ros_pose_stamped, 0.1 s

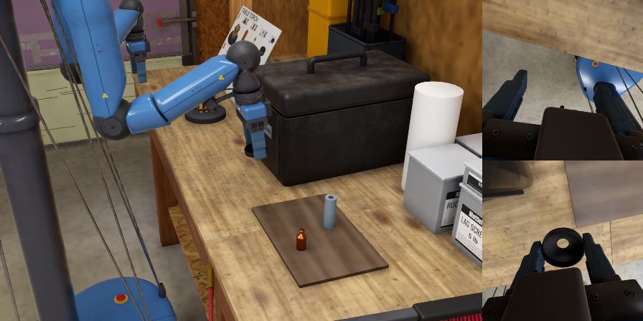R 404 -314 151, 11 -4 -99, -11 -99 3, 54. L 281 422 122, 1 1 -100, 0 -100 -1, 94. Base. Camera -49 -1381 728, 32 82 -47, 93 -37 -1
right_pose: {position: {x: 0.4038, y: -0.3144, z: 0.1506}, orientation: {x: 0.997, y: -0.054, z: 0.058, w: 0.017}}
right_gripper: {position: 0.0544}
left_pose: {position: {x: 0.2806, y: 0.4223, z: 0.1216}, orientation: {x: -1.000, y: 0.001, z: -0.006, w: 0.007}}
left_gripper: {position: 0.0940}
base: {forward: 0.0000, left: 0.0000, turn_left: 0.000}

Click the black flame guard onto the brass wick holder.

right_pose: {position: {x: 0.4025, y: -0.2617, z: 0.1540}, orientation: {x: 0.998, y: -0.005, z: 0.067, w: 0.008}}
right_gripper: {position: 0.0446}
left_pose: {position: {x: 0.2807, y: 0.4223, z: 0.1216}, orientation: {x: -1.000, y: 0.001, z: -0.007, w: 0.007}}
base: {forward: 0.0000, left: -0.0002, turn_left: 0.000}
